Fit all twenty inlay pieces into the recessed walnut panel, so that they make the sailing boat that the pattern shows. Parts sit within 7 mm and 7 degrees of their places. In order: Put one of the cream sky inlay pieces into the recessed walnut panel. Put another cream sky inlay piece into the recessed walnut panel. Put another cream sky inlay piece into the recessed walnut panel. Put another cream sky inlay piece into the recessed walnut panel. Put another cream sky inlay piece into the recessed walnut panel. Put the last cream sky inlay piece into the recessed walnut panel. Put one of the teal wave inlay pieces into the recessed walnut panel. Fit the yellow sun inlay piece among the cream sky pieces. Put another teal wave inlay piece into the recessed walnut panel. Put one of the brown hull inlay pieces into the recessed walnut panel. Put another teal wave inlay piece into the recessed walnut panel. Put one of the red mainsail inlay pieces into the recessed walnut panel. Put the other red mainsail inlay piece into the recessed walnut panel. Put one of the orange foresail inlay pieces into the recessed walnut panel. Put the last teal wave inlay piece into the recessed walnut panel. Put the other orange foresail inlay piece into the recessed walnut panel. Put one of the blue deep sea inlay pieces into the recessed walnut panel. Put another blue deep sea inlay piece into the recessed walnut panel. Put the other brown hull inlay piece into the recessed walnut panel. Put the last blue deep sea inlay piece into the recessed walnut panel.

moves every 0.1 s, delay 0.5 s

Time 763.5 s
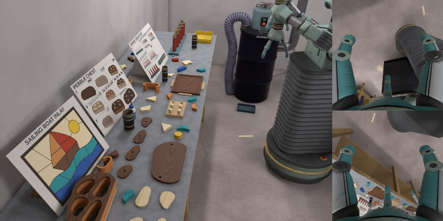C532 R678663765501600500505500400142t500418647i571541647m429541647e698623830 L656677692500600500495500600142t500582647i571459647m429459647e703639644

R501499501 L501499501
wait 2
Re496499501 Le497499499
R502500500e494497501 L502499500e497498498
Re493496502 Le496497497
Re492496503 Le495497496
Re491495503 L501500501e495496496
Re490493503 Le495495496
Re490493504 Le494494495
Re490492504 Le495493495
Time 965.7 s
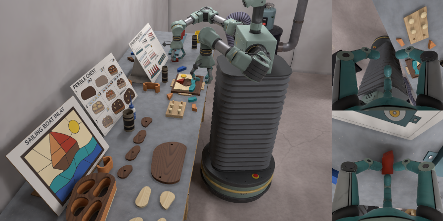C532 R518731793500600500551500586026t500478633i518511632m482510632e574661834 L546681611501600500401501512037t500527633i523486633m477487632e596642566

R511498432500540500500
R511499432499541500500
R511499432499541500500i499497499
R511499433499541500500
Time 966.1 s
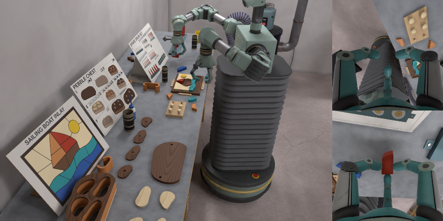C532 R519719782500600500568500573026t500478632i518511632m482510632e569656830 L546681611501600500401500512037t500527633i523486633m477487632e596642566

R511499433499541500500
R511499433499541500500
R511499433499541500500
R511499435500540500500m499499500
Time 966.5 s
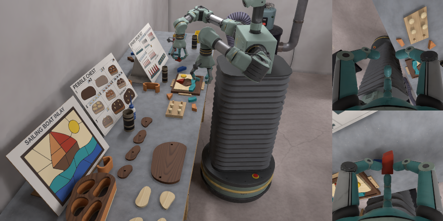C532 R522719758500600500595500532026t500478632i518511632m482510632e555658817 L546681611501600500401501512037t500527633i523486633m477487632e596642566

R510501438500538500500
R509506447499532500500
R508510458499526500500m502500499
R506510472499518500500
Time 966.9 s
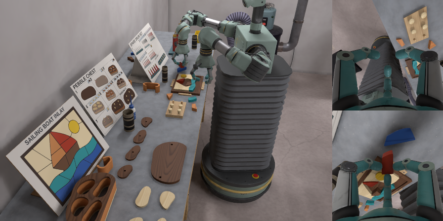C532 R526719733500600500598500482026t500478633i519511632m482510632e542661799 L546681611501600500401501512037t500527633i523486633m477487632e596642566

R504508483499511501500
R502504493499506501500
hold
hold
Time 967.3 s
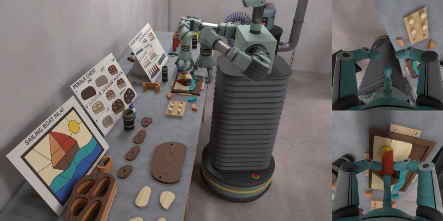C532 R529721710500600501579500439026t500478633i519511632m482509632e535666780 L546681611501600500401501512037t500527633i523486633m477487632e596642566

Ri498498499m500499500
hold
hold
hold
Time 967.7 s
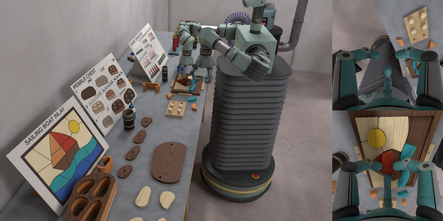C532 R530723705500600500572500431026t500478633i519510633m482510632e534669775 L546681611501600500401501512037t500527633i523486633m477487632e596642566

hold
R501499502
hold
Rm502500499
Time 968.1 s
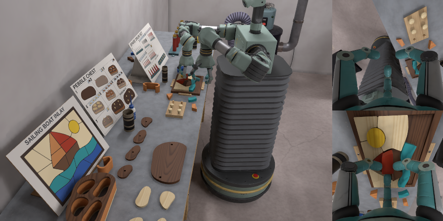C532 R530723705500600500572500431026t500478633i519510633m482509632e534669776 L546681611501600500401501512037t500527633i523486633m477487632e596642566

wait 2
R501499500500501500500
R501500499499502500500
R501501498498503500500m500499500
R501502499498504500500
R501503500
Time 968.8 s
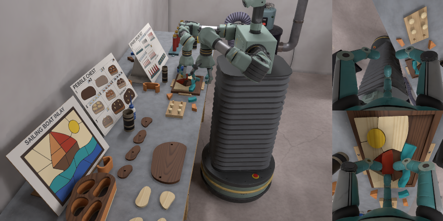C532 R530723706500600500572500431026t500478633i519510633m482510632e534669776 L546681611501600500401501512037t500527633i523486633m477487632e596642566

R501504500
R501505500
R501505501
R501505501
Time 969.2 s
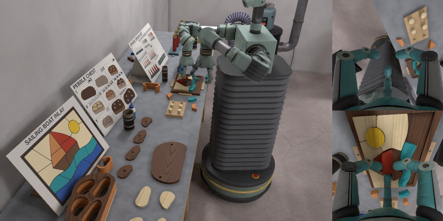C532 R530724705500600498570499429026t500478633i519510633m482510632e534670776 L546681611501600500401501512037t500527633i523486633m477487632e596642566

R501505501
R500505501
R500505502
R500505502
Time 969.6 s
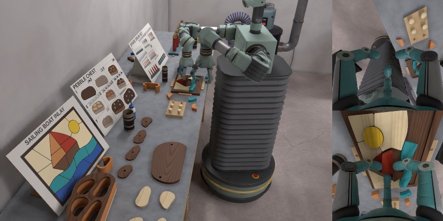C532 R530726705500600498569499428026t500478633i519510633m482509632e534672776 L546681611501600500401501512037t500527633i523486633m477487632e596642566

R501504502
R501502502
hold
hold
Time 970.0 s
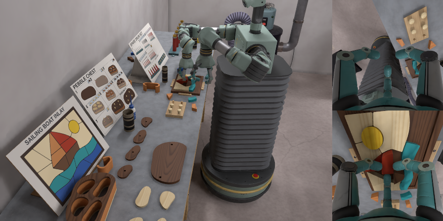C532 R530728705500600498569499428026t500478633i519510633m482509632e534673776 L546681611501600500401501512037t500527633i523486633m477487632e596642566

hold
hold
Rt500501499i499500499
Rt500501500i499500500
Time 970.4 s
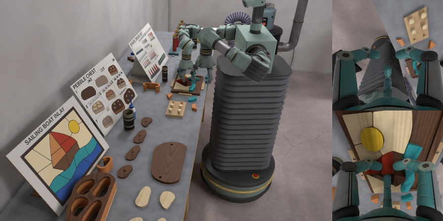C532 R530730705500600498569499428026t500478633i519510633m482509632e534674776 L546681611501600500401501512037t500527633i523486633m477487632e596642566

Rt500498500i502501500m499501500
Rt500496500i503501500m497502500
Rt500497500
Rm498502500
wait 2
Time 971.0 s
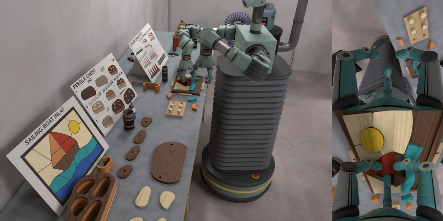C532 R530730705500600498569499428027t500478633i519511633m482509632e534674776 L546681611501600500401501512037t500527633i523486633m477487632e596642566

R501498501
R501496501m499501501
R501493501
R501491500
R501491500
hold
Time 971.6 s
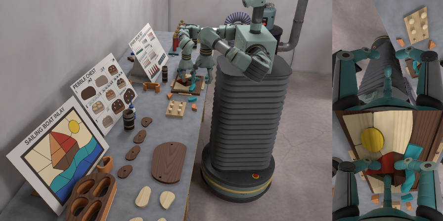C532 R530729705500600498569499428033t500475633i522512633m479512632e534674776 L546681611501600500401501512037t500527633i523486633m477487632e596642566

R501497501
hold
hold
R502493507 L497503506500498500500t500498499i499501499m501500499
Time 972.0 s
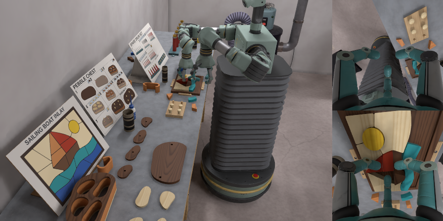C532 R530727705500600498569499428033t500475633i522512633m478513633e534673776 L546681611501600500401501512037t500527633i523486633m477487632e596642566

R504486515 L492508513500495500500t500497499i497502499m503501499
R506477532 L482518525500491500500t500499500i499501500m501500500
R508472548 L473527536500487500500t500499499i498502499m502501499
R510467561 L466535545500483500500t500499501i500500501m501501501
R512464568 L462539549500481501500t500499500i498501500m502501500
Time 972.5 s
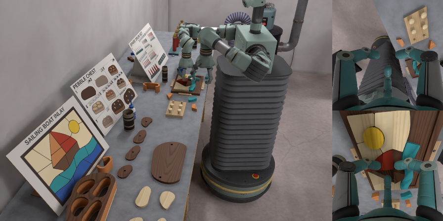C532 R530726706500600498569499428034t500475633i522512633m478513633e534672777 L545682612501600500401500511036t500526632i522487632m478487632e596642567

R513463571501500500500 L461541551500480501500t500499500i498501500m502501500
R513462571 L461542551500480501500t500499500i500500501m500500501
R513463571 L460542551500479501500i501499501
R513463571 L460542551500479501500i501499500
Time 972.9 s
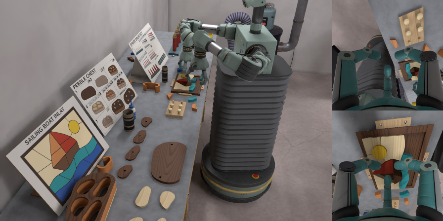C532 R532717720499600498569499428034t500475632i522512633m478513633e538666791 L537690622501600500400501497032t500525632i521488632m479488632e583643572

R514463571501501499500 L460541550500480501500
R514463571502501499500 L462539547500481501500
R513464569 L468534541500484502500
R512465565 L474527533500486502500
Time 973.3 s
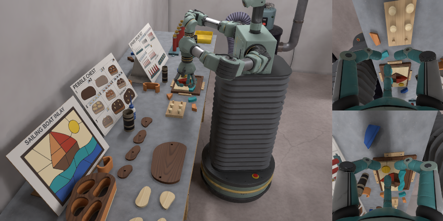C532 R536704746499600498569499428034t500475633i522512633m478513633e552657814 L522706640501600500404501472031t500524632i520488633m480488633e564649584

R511470556 L482518522500490502500
R509475545 L488511513500494501500
R506482531 L494505506
R504488519 L498502502501499500500
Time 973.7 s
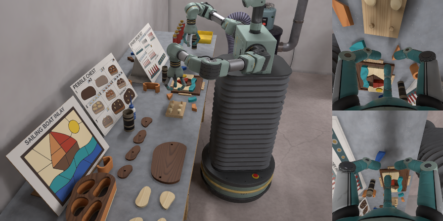C532 R540691771500600499568499427034t500475633i522512633m478513633e573651831 L509720658501600499413501450031t500524632i521488632m480488633e549658600

R502493509
hold
R501498500
hold
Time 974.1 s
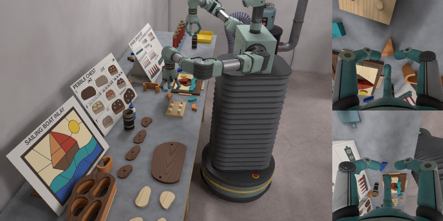C532 R544682790500600499568499427034t500475633i522512633m478513633e587649839 L503726664500600499419500442031t500524632i521488632m480488633e544662607

hold
hold
hold
R501498497 L501499497
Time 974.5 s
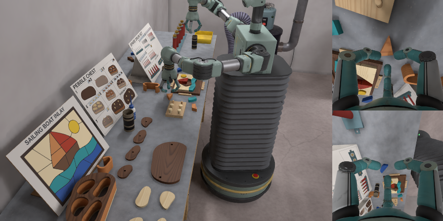C532 R544681792500600500568500427034t500475633i522512633m478513633e589648839 L503726665501600500419500442031t500524632i521488632m480488633e544663607

hold
R501498497
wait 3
L502501499
L502504499500500501500
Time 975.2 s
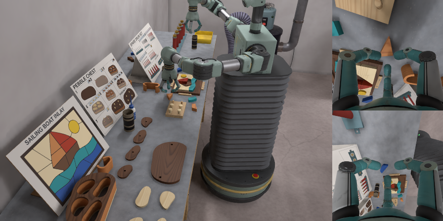C532 R544681791500600500568500427034t500475633i522512633m478513633e589648839 L503726664501600500419500442031t500524632i521488632m480488633e544663607

L502508498
L501510498
L501511498
L501511499
L501509499
L501506499
